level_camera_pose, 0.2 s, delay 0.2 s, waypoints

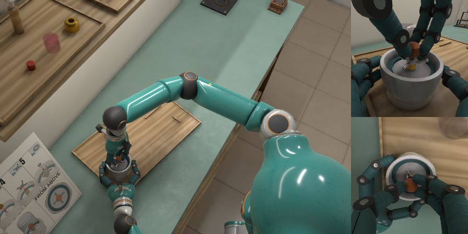R -90 1228 672, 1 100 -2, 55 1 83, 9, tips 0 -13 145, 12 13 146, -12 12 146. L -90 1268 666, -18 16 97, 98 -1 18, 84, tips 0 54 145, 12 -48 147, -12 -48 147. Base. Camera 1321, 7 82 57, 100 -9 0
R477807418501600498555501583009t500500500i500500500m500500500 L478817416482516597598499518084t500500500i500500500m500500500 B500500500

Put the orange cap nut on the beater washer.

R477807418501600498552501585007t500499500i500501500m500501500 L477817416482517597598499518070t500470498i500521498m500523498
